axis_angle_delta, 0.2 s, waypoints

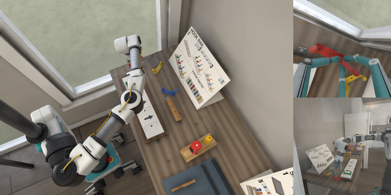R 633 311 72, 33 15 -93, 91 -30 27, 7, tips 0 -11 198, 9 4 198, -8 5 198. Base. Camera 350 -448 1176, 15 40 -90, 85 -51 -9

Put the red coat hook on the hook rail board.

position: 0.0 -0.1 1.9; gripper: 0.0; thumb: 0.0 1.0 -0.4; index: -1.6 -0.8 -0.7; middle: 1.6 -0.9 -0.7
